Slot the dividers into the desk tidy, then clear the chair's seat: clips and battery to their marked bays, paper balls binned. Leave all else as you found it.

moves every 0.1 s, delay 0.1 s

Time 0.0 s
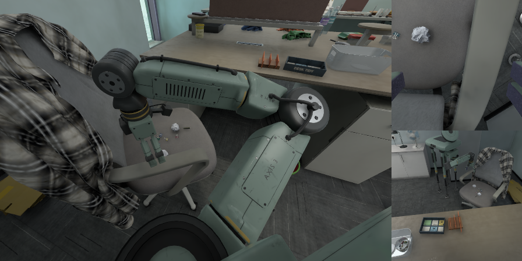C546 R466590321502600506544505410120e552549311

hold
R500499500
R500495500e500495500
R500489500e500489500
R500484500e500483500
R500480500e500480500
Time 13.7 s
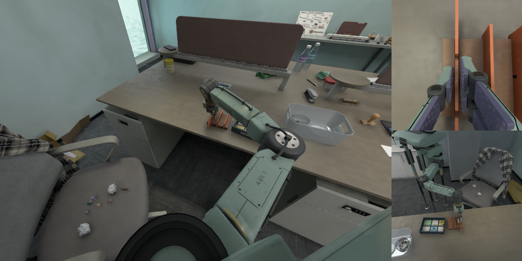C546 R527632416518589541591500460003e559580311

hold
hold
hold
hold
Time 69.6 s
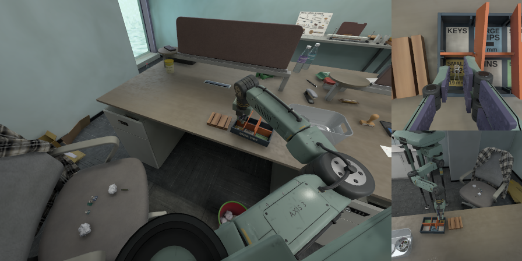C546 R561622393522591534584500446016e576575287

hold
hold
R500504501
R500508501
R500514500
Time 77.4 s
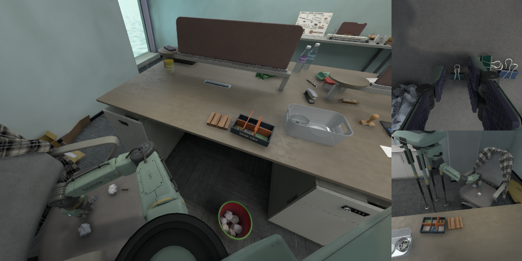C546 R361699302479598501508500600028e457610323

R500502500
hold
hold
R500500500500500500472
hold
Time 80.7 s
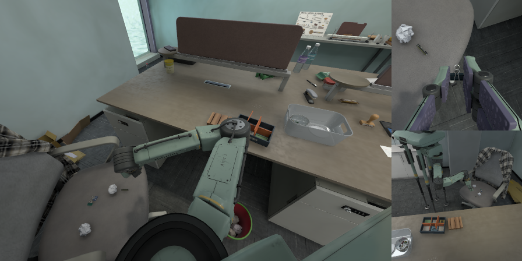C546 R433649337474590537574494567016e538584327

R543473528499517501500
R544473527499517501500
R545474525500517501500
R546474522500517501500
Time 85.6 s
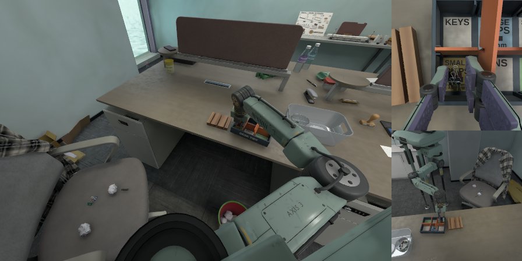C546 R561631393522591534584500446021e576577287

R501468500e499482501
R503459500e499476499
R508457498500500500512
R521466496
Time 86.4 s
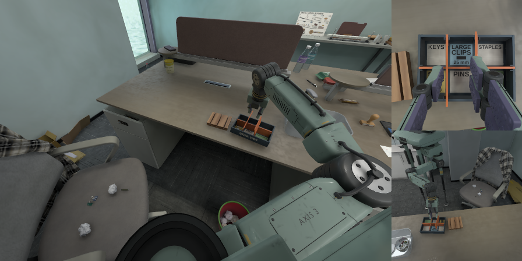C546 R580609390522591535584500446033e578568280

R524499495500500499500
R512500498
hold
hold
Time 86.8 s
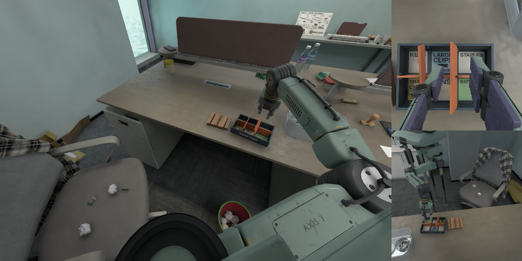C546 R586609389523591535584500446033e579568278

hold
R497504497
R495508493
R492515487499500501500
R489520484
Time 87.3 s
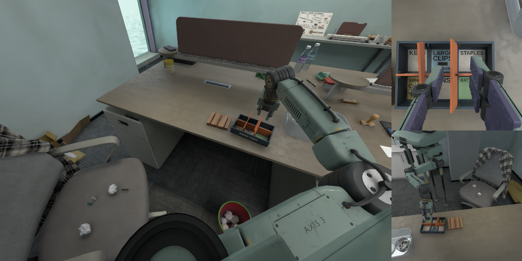C546 R585611387523591535584500446033e580570276

R490523485499500501500
R493523489499500501500e503507492
R497521494
R498518498
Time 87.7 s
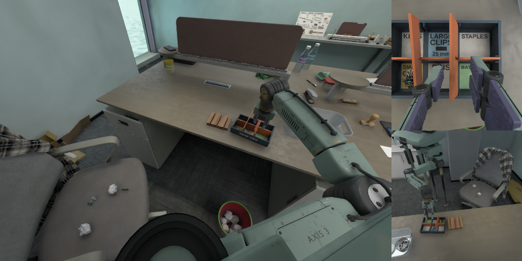C546 R581622381522592534584500446033e582574271

R499513500
R500508500
hold
hold
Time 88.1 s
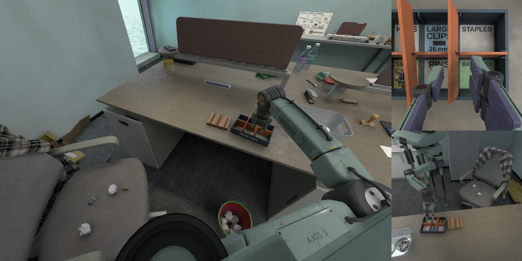C546 R581626381521592534584500446033e582576271

hold
R500500500500500500466
hold
hold
hold
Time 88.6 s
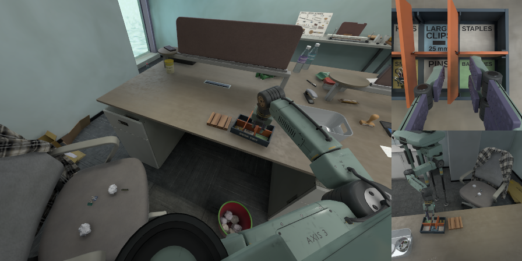C546 R581626381522592534584500446025e582576271

hold
hold
hold
hold
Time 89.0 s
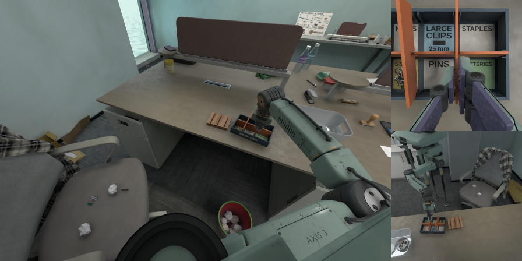C546 R581626381522592534584500446003e582576271

hold
hold
hold
hold
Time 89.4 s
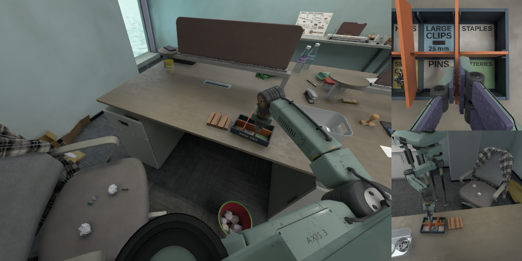C546 R581626381522592534584500446002e582576271

R500504500
R499508500501500499500
R499511500
R500512500
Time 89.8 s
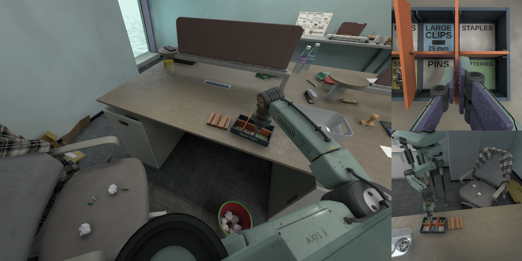C546 R581628381523591534584500446002e582578271

R500512500
R500512500
R500511500
R500511500
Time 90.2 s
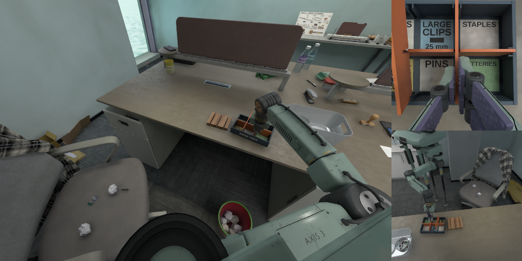C546 R581633381523591534584500446002e582580271

R500508500
hold
hold
R500504500
R500501500500500500512
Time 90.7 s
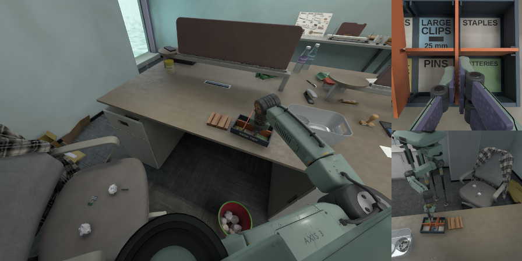C546 R581633381522591534584500446002e582581271

hold
R500499500
hold
hold
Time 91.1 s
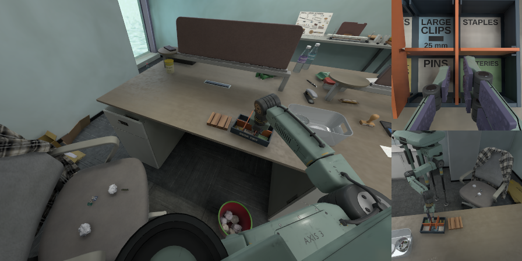C546 R581633381522591534584500446018e582581271

R500500500
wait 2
R500495500
R500489500
R500476500
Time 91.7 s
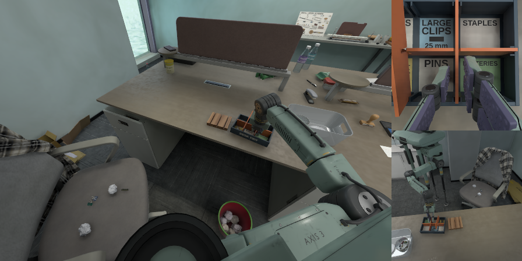C546 R581631381522591534584500446018e582580271

R499467501500500500508e499480502
R492464504503500498500e499480502
R484469508506500496500e499485501
R474480512510500494500e499491502
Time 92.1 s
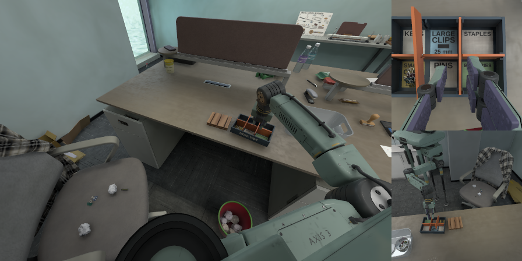C546 R578617383525589538584500446026e582572271

R469491515512500493500
R472497513510500494500
R481499509507500496500
R491500505504500498500
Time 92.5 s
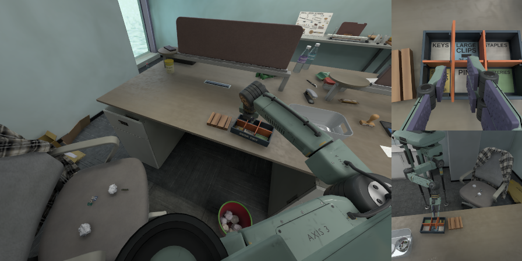C546 R567615388532580550584500446026e581572273

hold
hold
hold
R500504499500500499497
R500509499501500499500
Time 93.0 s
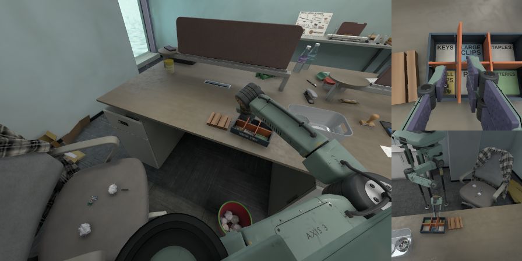C546 R566615388533579551584500446025e581573273

R500515500
R500519500501499499500
R500520500
R500519500
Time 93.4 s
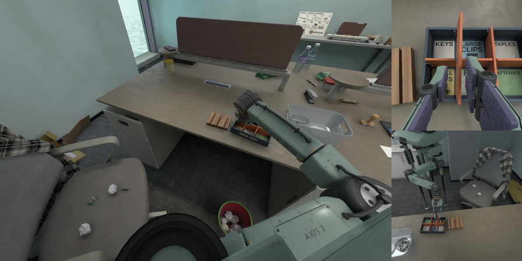C546 R566623388534578552584500446023e581577273

R500513500
R500509500
hold
R500501500
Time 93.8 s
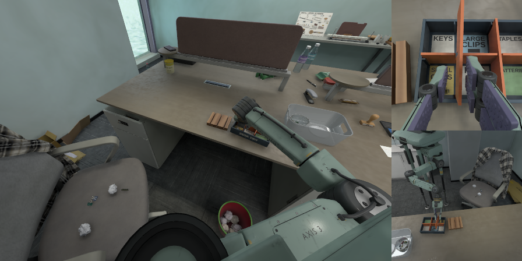C546 R566627388534578553584500446023e581579273

hold
hold
R500500500500500500477
hold
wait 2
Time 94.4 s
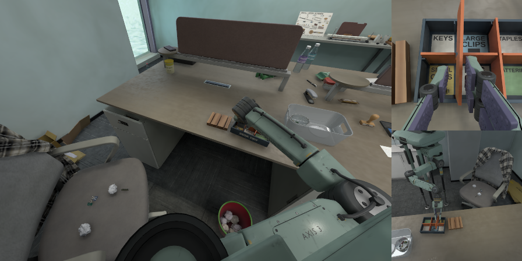C546 R566627388534578553584500446015e581579273

hold
hold
hold
hold
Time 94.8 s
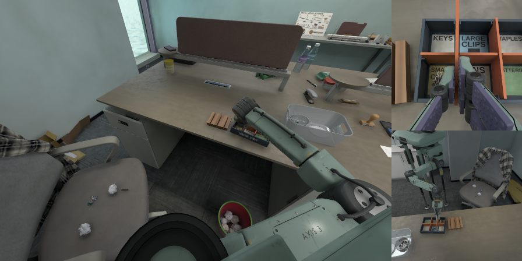C546 R566627388534578553584500446003e581579273

hold
hold
hold
hold
R500500500498500501500
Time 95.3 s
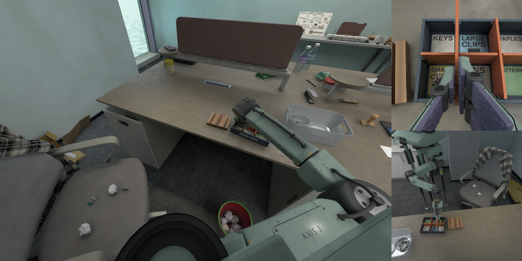C546 R566627388533578552584500446002e581579273

R500500500496500502500
R501500501494500504500
R501501501492500505500
R501501502492500505500
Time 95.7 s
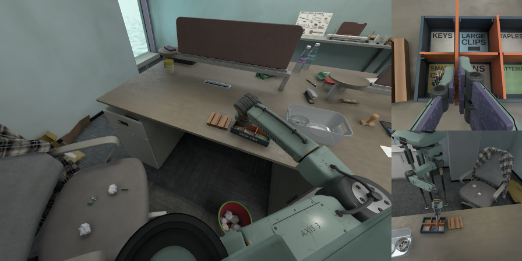C546 R567627389528585544584500446002e580578276

R501502502492500505500
R501502502493500505500
R501502502494500504500
R501502501495500503500
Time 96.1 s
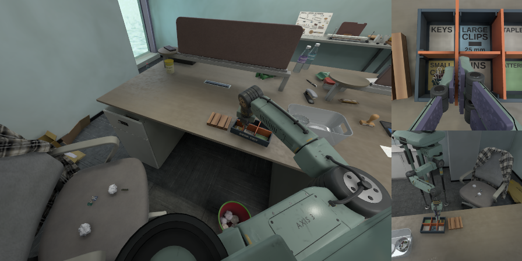C546 R567628389523590537584500447002e579577280

R501502501495500503500
R501502501
R500502501498500501500
hold
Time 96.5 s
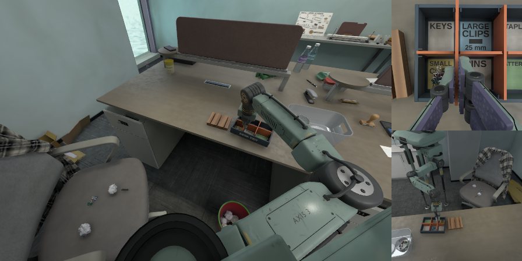C546 R567628390520593532585500447002e578577283

hold
hold
R500504500e500498500
R500509500
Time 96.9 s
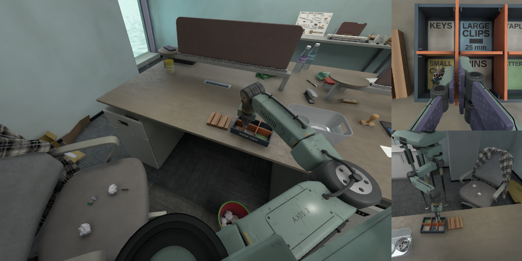C546 R567629390520593532585500447002e578576283

R500511500
R500511500
R500511500
R500511500
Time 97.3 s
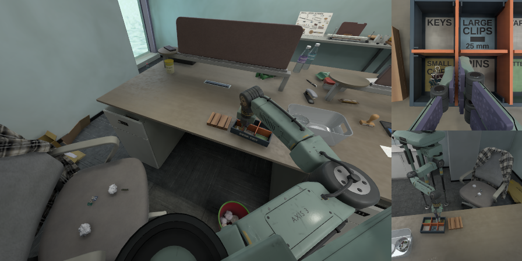C546 R568633390520593532584500447003e578578283

R500508500
hold
hold
R500504500
R500501500500500500510
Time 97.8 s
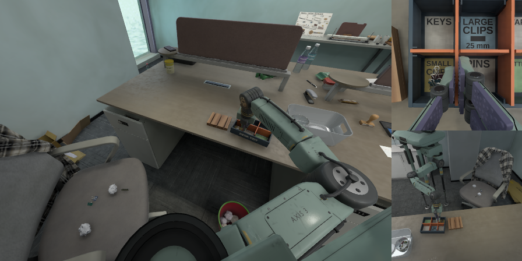C546 R568633390520593532584500447002e578579283

hold
R500499500
hold
R500499500
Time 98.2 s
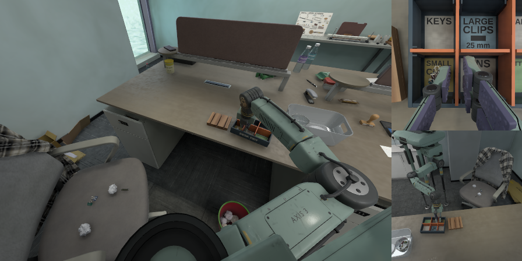C546 R567633390520593532585500447016e578579283

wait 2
R500492500
R499483500
R492474497
R483471494501500501500e500484499
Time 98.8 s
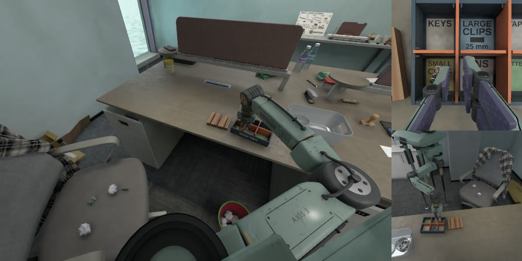C546 R567629390520593532584500446016e578576283

R469479489501499503500e502489494
R456489484502498504525e502495494
R447497481502497504500
R446499480502497504500
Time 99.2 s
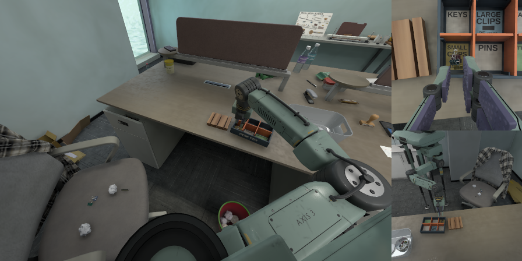C546 R550620383515593535586505449022e579572281

R445499480502498504500
R444499480502498504500e499502504
R444500481502497504500e499500505
R445500480502497505500e497501508
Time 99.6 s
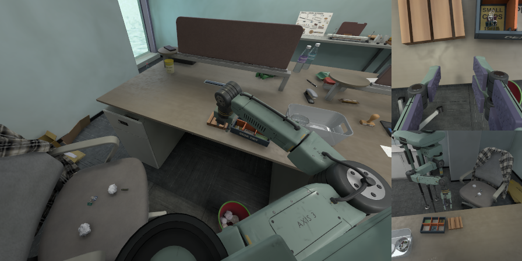C546 R527621375509592539587512452041e578574282

R445500480502497505500e495504512
R445499481503498504500e493502516
R445499480503498504500e490501520
R445500480502497504500e487502524
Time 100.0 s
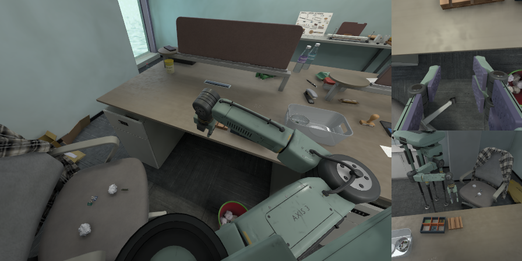C546 R503619367503590543588519456041e575574288

R446503482502497505500e485503526
R446509485501497505500
R447516488500497505500
R447523489500496505500
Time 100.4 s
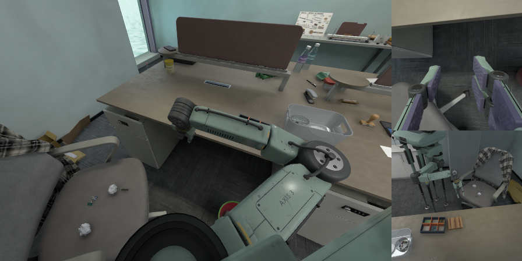C546 R481624360495589544588525459041e568577301

R449526489499496506500
R451526487499497506500
R451526484499497505500
R450527481498496505500e470518526
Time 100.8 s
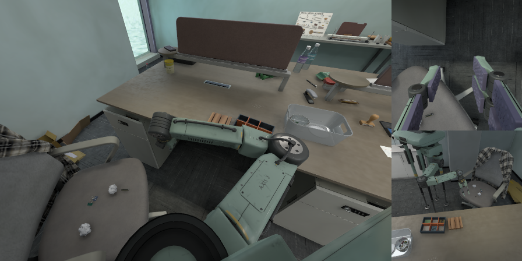C546 R462633356487589543588531463041e557586313

R452526479498496505500
R454526477498497505500
R454527475497497505500
R455526475497497504500
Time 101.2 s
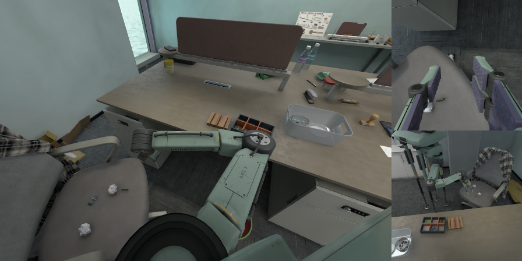C546 R442644347479589540587535466041e543594322

R454526476496497501500
R454525478495498498500
R453524480493498496500
R451524480493498495500
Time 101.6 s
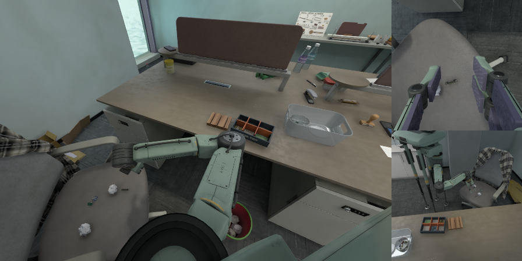C546 R422656337478592533588533467041e522602331

R452523481493498495500e440510511
R451524480493498495500e439509507
R451524482493499496500e442509502
R451524481493499496500
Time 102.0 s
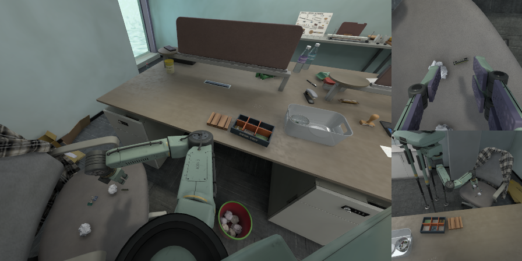C546 R402666329485596522591522466041e496606334

R452523482493498495500
R451523481493498495500
R451524481493498496500
R451523482493499496500
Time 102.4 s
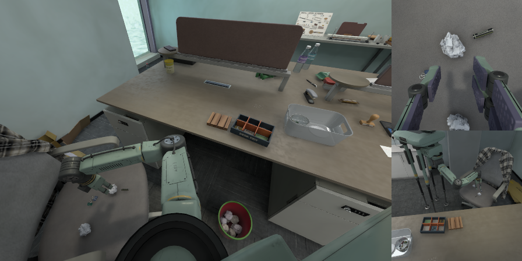C546 R381676321493599512593511466041e471610329

R452522483493499496500e445505477
R455521483493498496500e448501475
R466516488495499498500
R477510492497499499500
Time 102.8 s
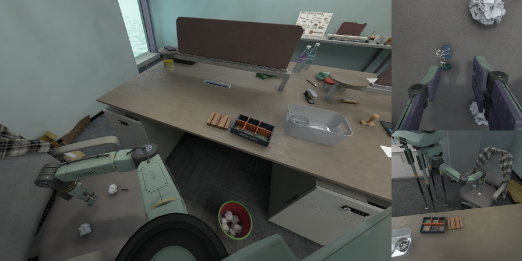C546 R361686312500600501595500467041e450612319

R490504497
R496501500
hold
hold
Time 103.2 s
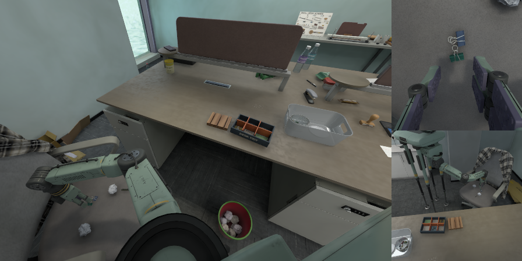C546 R358687312500600500595500468041e447612317

hold
hold
R501504500500501500496
R501510499
R500518499500501500500
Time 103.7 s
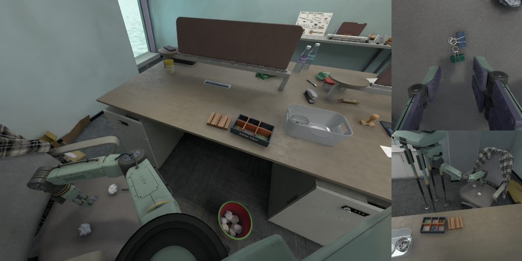C546 R358689312500600500594500467038e447613317

R500522498
R501522499500501500500
R500519499
R500514500
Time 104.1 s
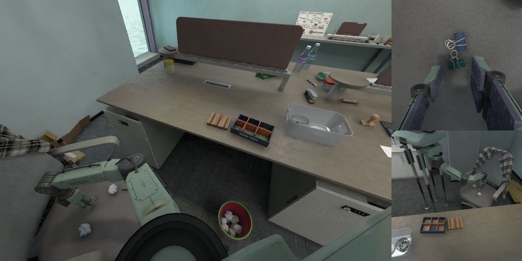C546 R358698311500600500594500466037e446617314

R500508499
R500503501
R500501500
hold
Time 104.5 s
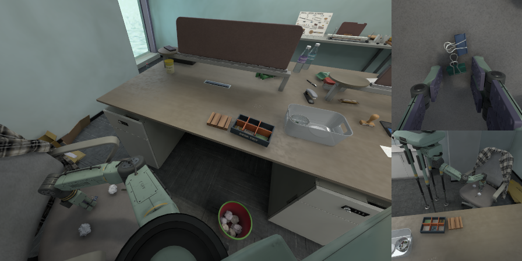C546 R358700311500600500594500466037e446618313

R500500500
R500500501500500500463
hold
hold
hold
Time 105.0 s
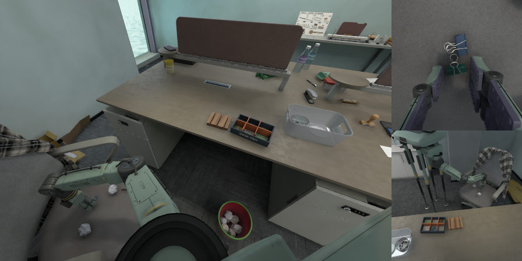C546 R358700311500600500594500466024e446618313

hold
hold
hold
hold
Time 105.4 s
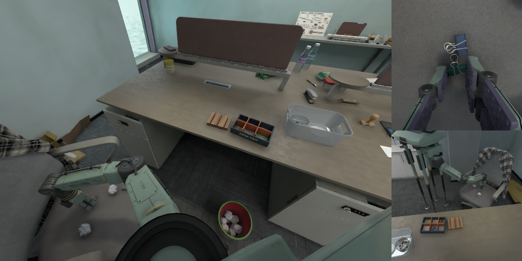C546 R358700311500600500594500466023e446618313

hold
hold
R500494500
R500486500e502492506
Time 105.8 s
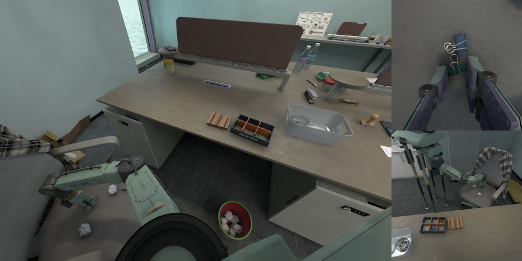C546 R358700311500600500594500466023e446618313

R503475501501500501500e506488512
R509468503501500501500e513487516
R521468509503501502500
R532472513504501503500
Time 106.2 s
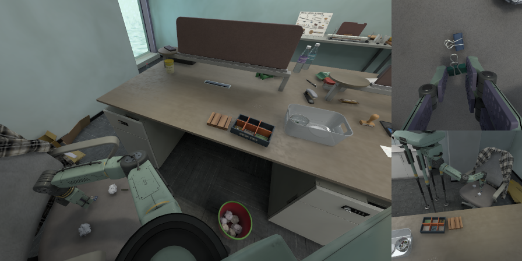C546 R362688313498600503594503466023e453613320

R542475517506501503500
R547475520507501504500e553493524
R549477520507502504500e555491521
R550477520507502504500e556492516
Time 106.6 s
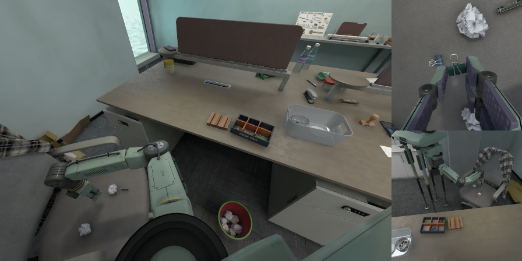C546 R378678319492599511593511465023e475610330

R550477520507501504500e557491512
R548477520506501504500e556489508
R549477521507502504500e557489504
R549477520507502504500e558488500
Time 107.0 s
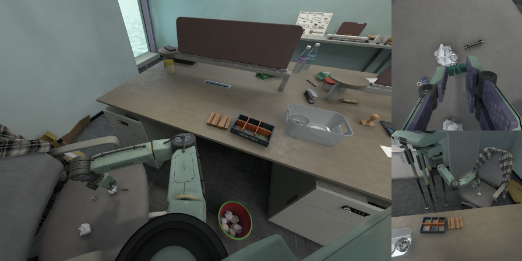C546 R399668328485597521591522465023e500606334

R548478519507501504500
R549477521507501505500
R548477521506502505500
R547477521506502504500
